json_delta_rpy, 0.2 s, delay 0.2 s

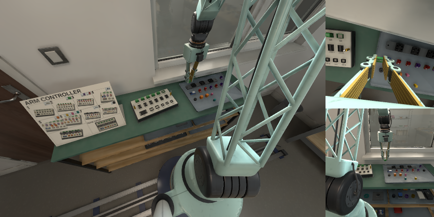R 593 -198 971, 0 -3 -100, 11 -99 3, 21. Base. Camera 49 187 1495, 55 -18 -82, -31 -95 0

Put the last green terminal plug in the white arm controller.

{"arm": {"position": {"x": 11.4, "y": 55.6, "z": -4.2}, "rotation": {"roll": 0.0, "pitch": 0.1, "yaw": 0.5}, "grip": 0.06}}
